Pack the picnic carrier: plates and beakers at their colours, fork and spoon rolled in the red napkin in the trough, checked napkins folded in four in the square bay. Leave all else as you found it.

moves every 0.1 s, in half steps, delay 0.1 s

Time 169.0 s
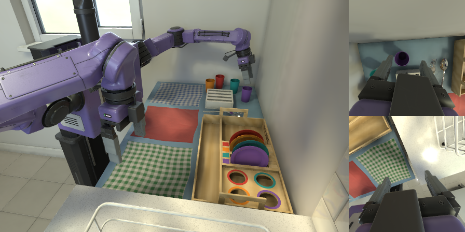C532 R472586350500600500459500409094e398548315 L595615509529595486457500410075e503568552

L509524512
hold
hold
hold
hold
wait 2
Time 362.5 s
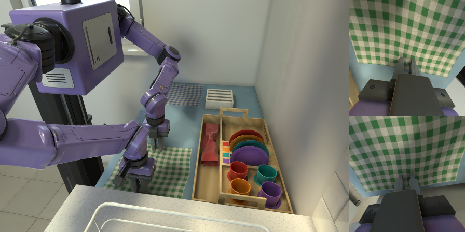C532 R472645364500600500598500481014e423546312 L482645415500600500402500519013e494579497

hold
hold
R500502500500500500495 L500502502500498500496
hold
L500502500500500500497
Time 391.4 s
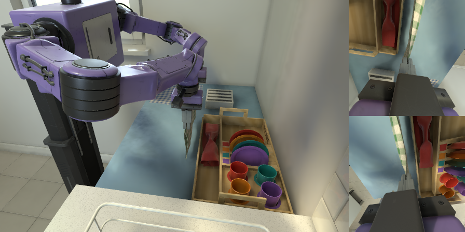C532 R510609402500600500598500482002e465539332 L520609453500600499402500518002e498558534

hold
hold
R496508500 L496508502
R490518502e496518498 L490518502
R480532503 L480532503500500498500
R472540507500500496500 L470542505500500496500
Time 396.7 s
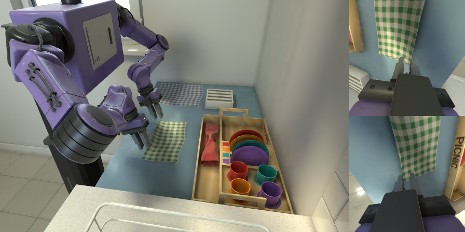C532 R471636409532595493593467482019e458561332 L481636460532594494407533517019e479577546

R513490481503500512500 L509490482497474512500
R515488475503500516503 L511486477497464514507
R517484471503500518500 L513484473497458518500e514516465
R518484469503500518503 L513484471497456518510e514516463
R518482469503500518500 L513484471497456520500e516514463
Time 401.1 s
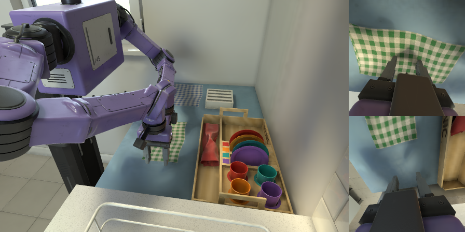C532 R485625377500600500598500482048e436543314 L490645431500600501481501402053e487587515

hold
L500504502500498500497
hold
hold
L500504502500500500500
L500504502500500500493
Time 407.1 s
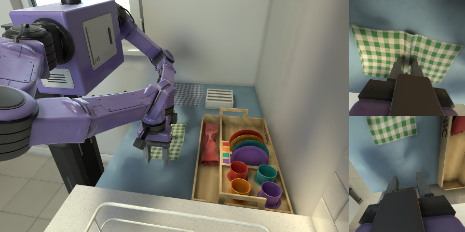C532 R485625377500600500598500482048e436543314 L490645431500600500481500402029e486587515

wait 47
L500502502500500500493
hold
L500500500500500500493
hold
L500498500500500500494
hold
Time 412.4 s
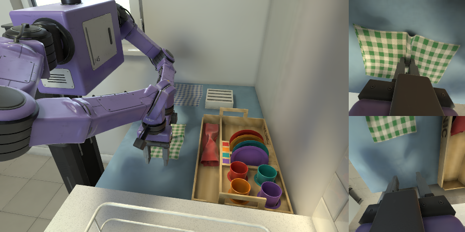C532 R485625377500600500598500482048e436543314 L490645431500600500481500402015e486587515

L500500500500500500496
hold
L500500500500500500497
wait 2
L500490500500498500497
L500478500e504496500
L500458500500500500497e510490500
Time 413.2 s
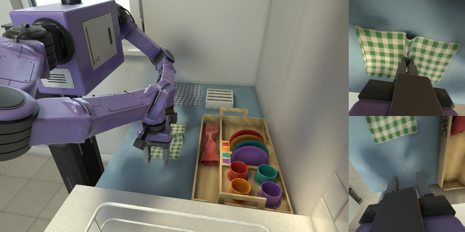C532 R485625377500600500598500482048e436543314 L490644431500600500481500402009e487586515

L502444500e514484499
L502436500500500500497e520478499
L502432500500500500504e524474497
L502432500e526470495
L504430500502504500504e528468495
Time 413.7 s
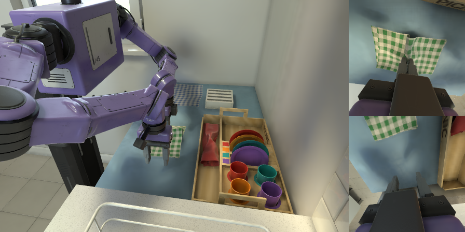C532 R485625377500600500598500482048e436543314 L490634431501600500482500402007e490583515

L510428502502512500500e528464495
L514426503502522502504e528462495
L518424503500530502500e528458497
L522424503500534500500e528458497
L526432505500536500500e524462499
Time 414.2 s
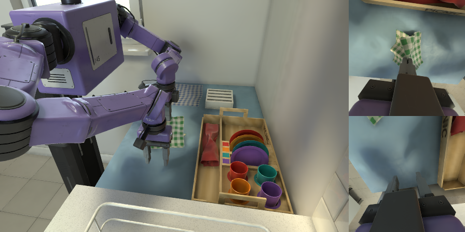C532 R485625377500600500598500482048e436543315 L493617432500600500470500405003e497574515

L530444505500538500500e518470499
R500500500 L530460505502542500500e510482500
L528472505500544500500e504492500
L526482505500546500500e502498500
L524486505500546500500e500502500
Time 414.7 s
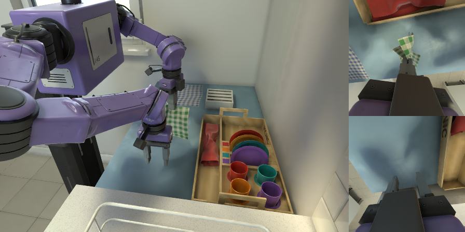C532 R485625377500600500598500482048e436543315 L498608433500600500447500415003e499570515

L526488505500546500500e498504500
L526490505500546500500e496506498
L528490505500546498500e496506498
L530492505500546498500e496506498
L530490505500546498500e498504498
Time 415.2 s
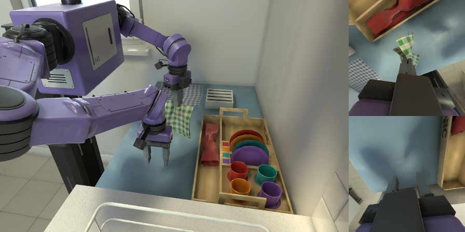C532 R485625377500600500598500482048e436543314 L503605434500600500422500437003e498571515

L530492505500546500500e502496500
L528490505500546500500e506488502
L530490505500546500500
L530490505500546500500
L530490505500546500500
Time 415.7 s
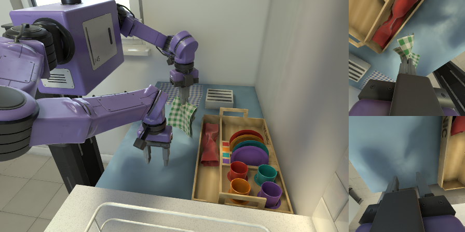C532 R485625377500600500598500482048e436543314 L509603435500600500406500466003e499570515

L530490505500546500500e508486502
L528490505500546498500
L528492505500546498500
L528492505500544500500
L524492505500538500500e504490500
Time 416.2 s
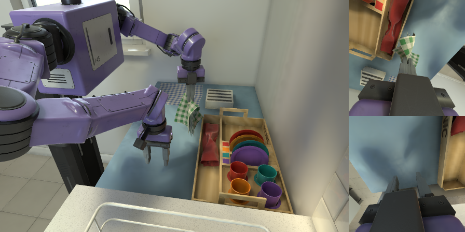C532 R485625377500600500598500482048e436543314 L515601436500600500400500498003e500569515

L520494503500530500500e506486502
L512496503500518500500
L506498500500510500500
hold
hold
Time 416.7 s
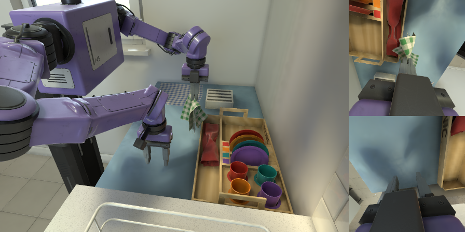C532 R485625377500600500598500482048e436543315 L519600436500600500402500518003e501567516

hold
hold
hold
hold
hold
hold
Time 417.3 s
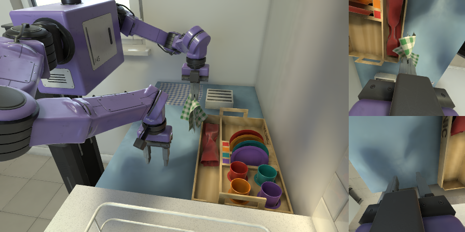C532 R485625377500600500598500482048e436543315 L519600436500600500402500519003e501567515

R502498502506502498500
R506496506514504495500
R510492508526504491500
R514488511535506490500
R515484513541506488500
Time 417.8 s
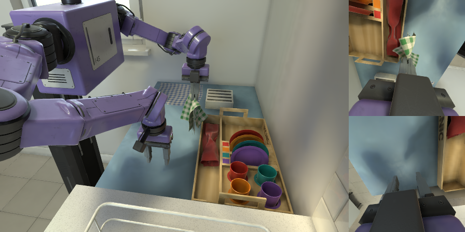C532 R486624378502600509598499480048e433543314 L519600436500600500402500519003e501567515

R517482513543508488500
R519482513543506488500
R519482513543506488500
R519482513543506486500
R519480513543508486500
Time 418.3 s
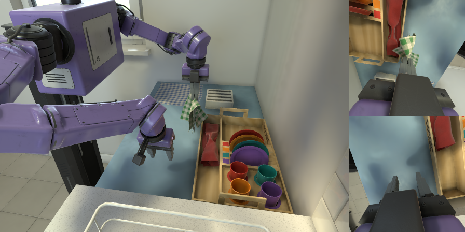C532 R490621381511592537597499475048e422542311 L519600436500600500402500518003e501567515

R517480513545508488500
R517478511545508488500
R517480511543508488500
R519478511543508486500
R519478511543508486500
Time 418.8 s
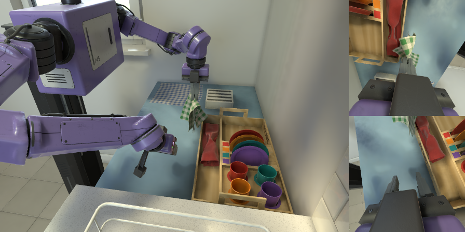C532 R493617383521576562595499470048e415541311 L519600436500600500402500518003e501567515

R518478509543508486500
R516482505537506490500
R512484505528504491500
hold
R504494502508502496500
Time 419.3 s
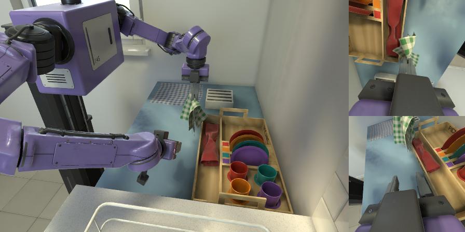C532 R496613385529555578594500465048e414542311 L519600436500600500402500518003e501567515

hold
hold
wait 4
R498500502
hold
hold
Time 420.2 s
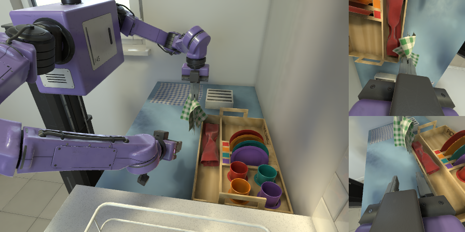C532 R497613385530553579594500465048e414542311 L519600436500600500402500518003e501567515

hold
L498510502500504498500
L494524502500508494500
L492542504498516490500
L488556503499522488500e468554508
L482562503499524486500e461562512
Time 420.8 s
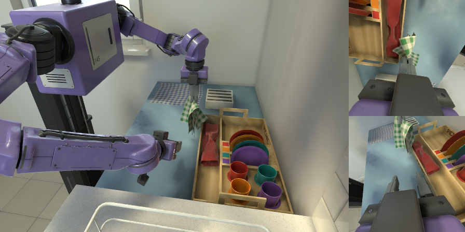C532 R496613385530553579594500465048e413542311 L519603436503600500403503522003e499569516

L474564505499522484500e457560514
L464554506499516484500e461548520
L451544510497508486500e465538524
L443536511497504488500e469530527
L439534513496500490500e469526527
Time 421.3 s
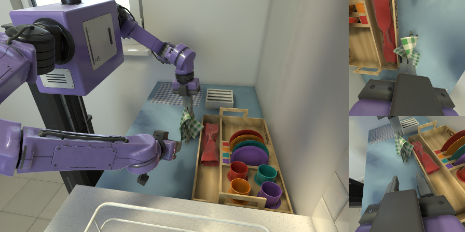C532 R496613385530553579594500465048e413542311 L513615438513599498407513535003e491580519

L439532513498500490500e471524525
L439532511499500488500e469522523
L439534511499498488500e469524521
L441538511497498488500e467524520
L443540511497498488500e467524520
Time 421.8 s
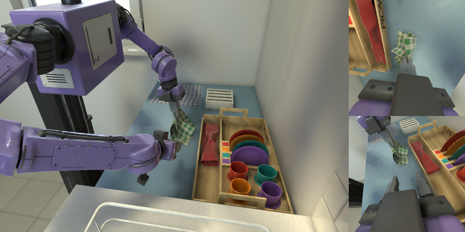C532 R496613385530553579594500465048e413542311 L499623440522597496409522534003e484586525

L445540511497498488500e467522520
L445542511497496488500e467520518
L445542511497496488500e467518516
L447542509497496488500e469516515
L451538510497496488500e471514513
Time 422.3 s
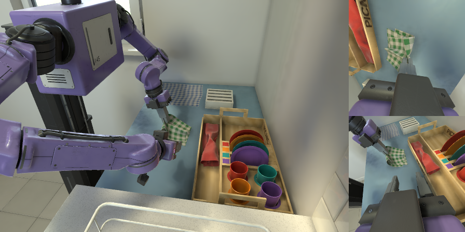C532 R496613385530553579594500465048e413542311 L489630442530595494410530532003e478590528

L456538508497496488500e473514513
L460536508496496490500
L460536508494496490500
L462534508494494490500
L468530506
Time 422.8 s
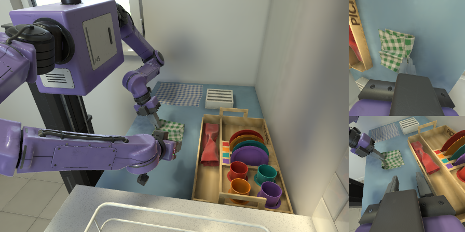C532 R496613385530553579594500465048e413542311 L480638444538592493412538528003e473592530

L476522505496496494500
L484514503
hold
hold
hold
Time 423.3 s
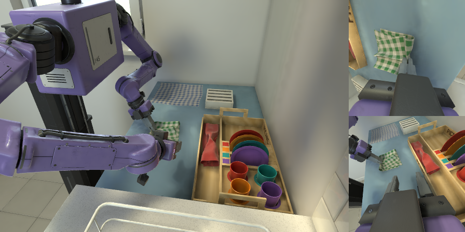C532 R496613385530553579594500465048e413542311 L475642445542590492413543525003e471594531

L500502500
hold
L500502500500500500510
L500500500502500500504
L500498500502500500505
hold
L498494500500500502507
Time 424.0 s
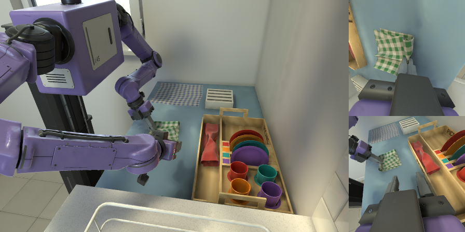C532 R496613385530553579594500465048e413542311 L475643445542590492413543525014e470594531

L498490500
L498482502500498506500e494504502
L496468502501496512500e490506502
L498458500501494520506e492506498
L504452498503494526500e498504492
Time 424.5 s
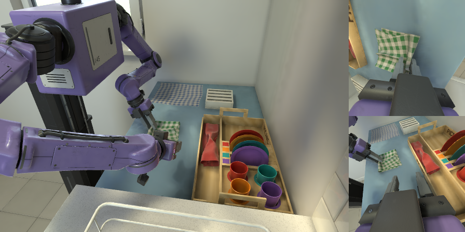C532 R496613385530553579594500465048e413542311 L475639445538592493411539524027e469594531

L520456497505494530516e509502486
L538460494504494532500e519498479
L553466491506494534515e531492473
L559468489506494536500e539486470
L555470489506494534508e541482470
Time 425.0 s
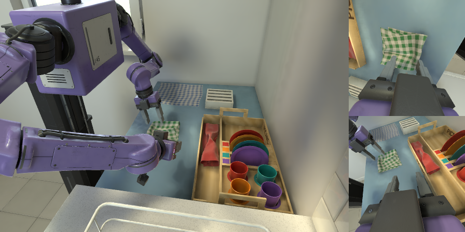C532 R496613385530553579594500465048e413542311 L481631444517598497404518521058e474594527

L547474490505494530500e537482474
L532482492503496522500
L518490497
L506496498
hold
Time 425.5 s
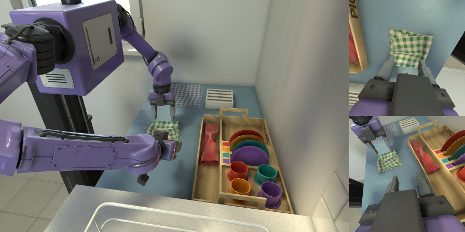C532 R497613385530553579594500465048e413542311 L488627442500600500402500519065e479591523

hold
L498502502500492500500
L494502502500482500500
L490504504500470500500
L484504503500460500503e496504504
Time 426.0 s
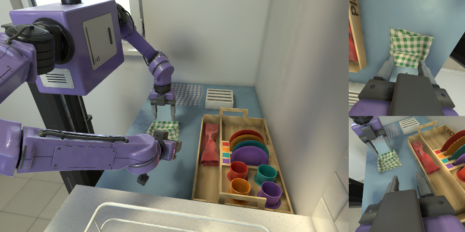C532 R496613385530553579594500465048e413542311 L488627442500600500401500511065e479591524

L482506503500452500500e492506504
L480506503500450500500e492506504
L482506503500448500500e494504504
L482506503500450500500e494502504
L484506503500450500500e494504504
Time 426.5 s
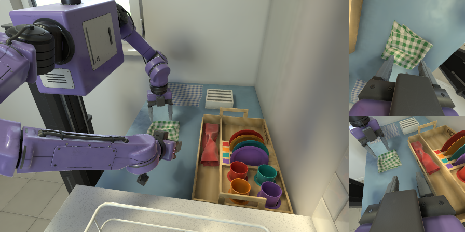C532 R496613385530553579594500465048e413542311 L484628443500600500402500479068e478591524

L482506503500450500503e494502504
L482508503500448500500e492504504
L482508503500448500500e492504504
L482508503500448500500e492504504
L482506505500450500500e494504504
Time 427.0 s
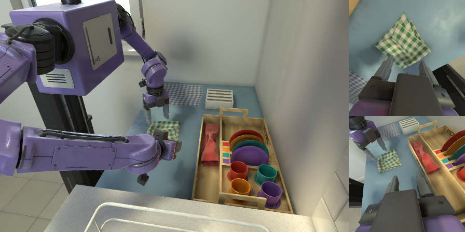C532 R496613385530553579594500465048e413542311 L481629443500600500416500446071e476592525

L482506505500450500500e492504504
L482506503500450500503e492504504
L482506503500450500500e490504504
L482506503500450500500e490504504
L482506503500450500500e490506504
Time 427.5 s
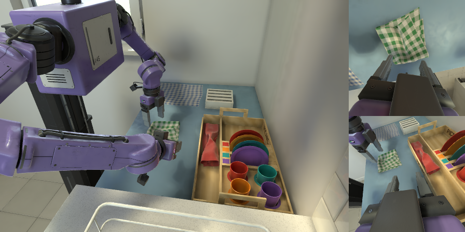C532 R496613385530553579594500465048e413542311 L477631444500600500444500417074e474593526

L482506503500450500500e490506504
L482506503500448500500e490506504
L484508503500450500500e488506503
L486518503500460500500
L488530503500474500500
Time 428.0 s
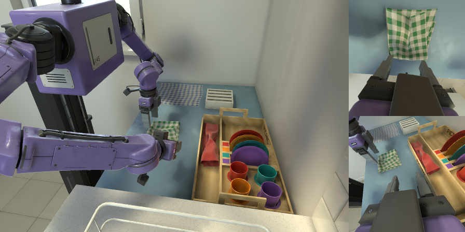C532 R496613385530553579594500465048e413542311 L473632445500600500476500403074e472594527

L492542504500486500500
L494548502e478510509
L498546502e480510507
L498538502e482508507
L500530502e488506505
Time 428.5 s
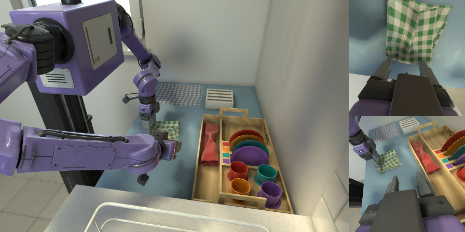C532 R496613385530553579594500465048e413542311 L472640445500600501482501402074e469596528

L500524500
L500516500
L500510500
hold
L500500500
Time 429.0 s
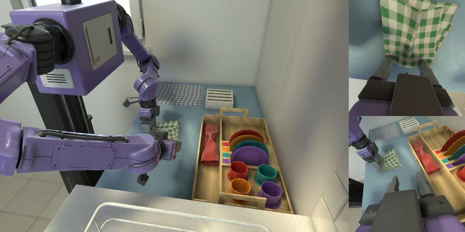C532 R496613385530553579594500465048e413542311 L472644445500600500482501402074e467597529

L500486500
L502468500
L510452498e516494495
L520444497500500500494e520492491
L542452492e527490487
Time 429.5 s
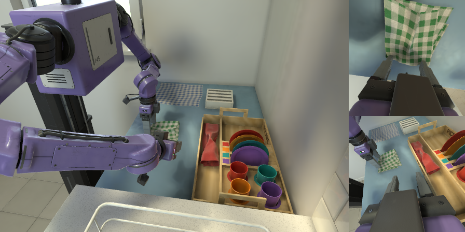C532 R496613385530553579594500465048e413542311 L473638445500600500482500402069e469596528

L563464489500500500494e533486484
L579474486e535486480
L583480486e533486480
L575484488e527488481
L559488491e521490485
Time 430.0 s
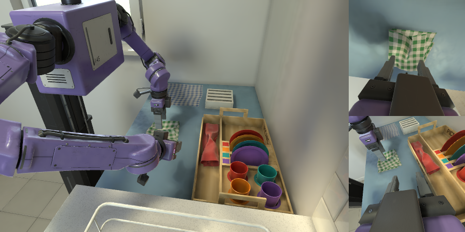C532 R496613385530553579594500465048e413542311 L486633443500600500482500402063e475594525

L536494494
L518496499500500500497
hold
hold
L500500500
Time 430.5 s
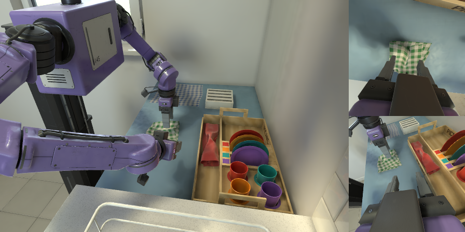C532 R496613385530553579594500465048e413542311 L492631442500600500482500402060e478592523

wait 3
L508516502
L516532503
L518542503e482512501
L512542501
L506540500
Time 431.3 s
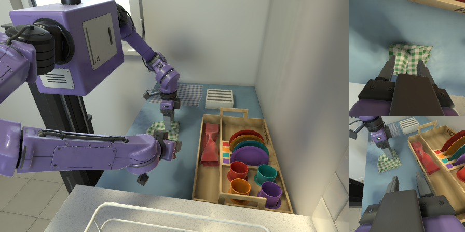C532 R496613385530553579594500465048e413542311 L494635442500600501482501402060e477593523

L502538500
L500532500
L500526500
L500520500e490508500
L500514500500500500504
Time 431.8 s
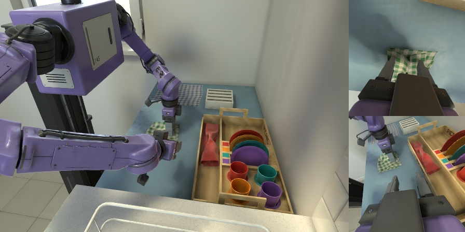C532 R496613385530553579594500465048e413542311 L495643442500600500482500402060e474594523

L498508498
L498504496500500500507
L498502494
L498502492500500500508
L498502490
